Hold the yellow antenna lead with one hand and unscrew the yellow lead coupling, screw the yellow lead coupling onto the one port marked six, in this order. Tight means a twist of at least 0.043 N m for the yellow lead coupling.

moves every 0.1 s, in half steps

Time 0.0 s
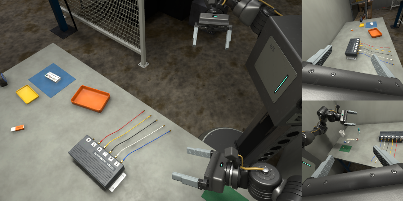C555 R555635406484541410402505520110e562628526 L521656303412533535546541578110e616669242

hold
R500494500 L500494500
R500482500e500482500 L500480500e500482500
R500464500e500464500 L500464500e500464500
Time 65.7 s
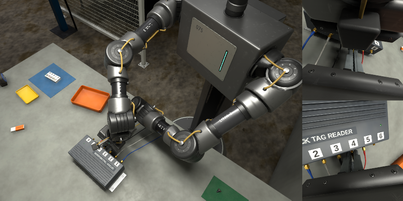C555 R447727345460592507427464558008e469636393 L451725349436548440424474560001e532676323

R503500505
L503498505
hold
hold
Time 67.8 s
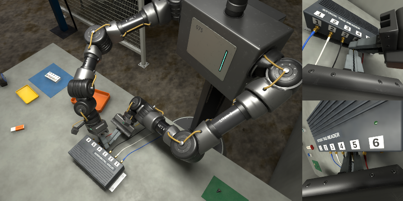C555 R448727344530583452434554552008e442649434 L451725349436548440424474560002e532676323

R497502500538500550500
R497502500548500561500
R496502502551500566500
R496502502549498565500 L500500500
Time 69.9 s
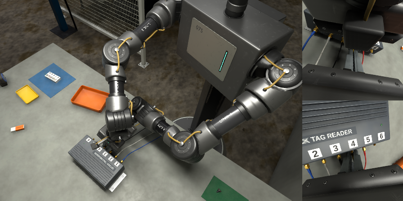C555 R447727345462592505426467558008e466636395 L451726349436548440424474560002e532676323

R506502500460500446500
R506502500446500428500
R504500498437500417500 L502500504
R501496499436500419500
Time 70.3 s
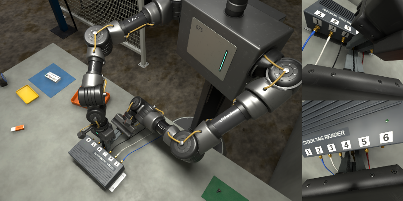C555 R449728344511594468425529560015e446640420 L451726349436548440424474560002e532676323

R500494500447500437500
R500494500462500456485
R501496499479500476500 L501500501
hold
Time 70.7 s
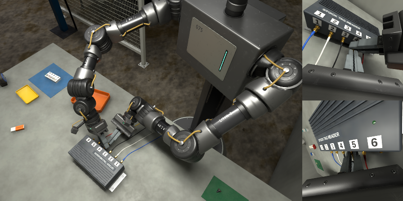C555 R449727344534578448437560549008e441650437 L451726349436548440424474560002e532676323

hold
hold
hold
R500500500501500501500
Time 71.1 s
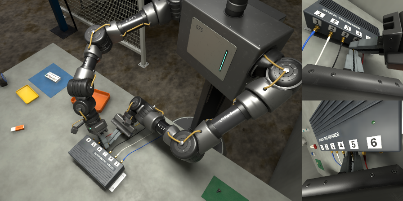C555 R449727344535578448437560549008e441650437 L451726349436548440424474560002e532676323

R500500500506500508500
R500500500515500519500
R500502500528500535500 L501500501
R497504500538500550500
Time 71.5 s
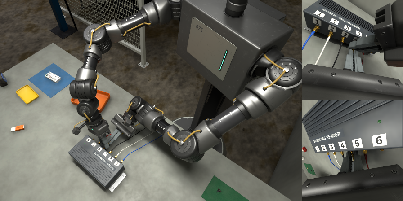C555 R448727344521589459429542556008e442646432 L451726349436548440424474560002e532676323

R497504500548500561500
R497502500552500568500 L500498500
R496502502552500568500
R496502502546500562500
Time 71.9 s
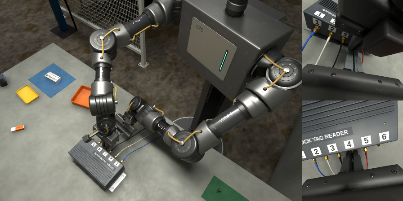C555 R448727345485598488421496562008e453636409 L451725349436548440424474560002e532676323

R497500500537500549500 L499500501
R497500500525500532500
R497500500512500516500
hold
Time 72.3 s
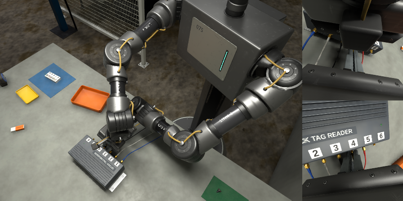C555 R447727345461592506426465558008e468636394 L451725349436549440424474560002e532676323

R499500499500500503500
L500500500
hold
L501500501
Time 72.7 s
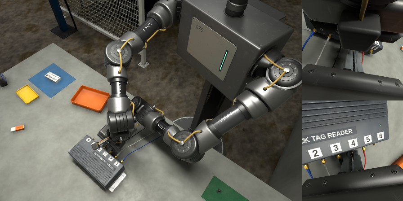C555 R447727345460592507427464558008e468636393 L451725349436549440424474560002e532676323

R501500501
R503500503 L502500504
L503500505
R503500503 L504500504
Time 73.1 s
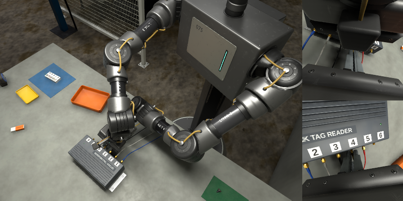C555 R448727345460592506426464558008e468636393 L451725349436548440424474560002e532676323

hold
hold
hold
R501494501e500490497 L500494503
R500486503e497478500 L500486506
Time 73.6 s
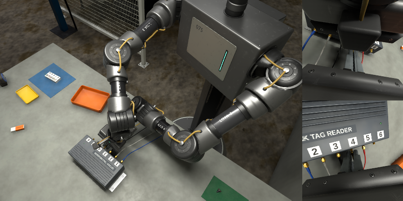C555 R448727346461592506427464558008e468636394 L452725349436549440424474560002e532676323

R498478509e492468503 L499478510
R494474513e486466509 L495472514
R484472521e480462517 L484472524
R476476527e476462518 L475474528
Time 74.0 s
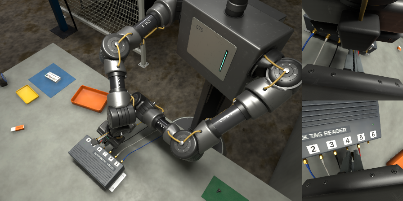C555 R447723347460592506426464558008e465629395 L451721351436549441424474560002e531676325

R468484530e474470523 L468482530
R464492532 L464492529
R464504529 L462504528
R463514526 L465514525
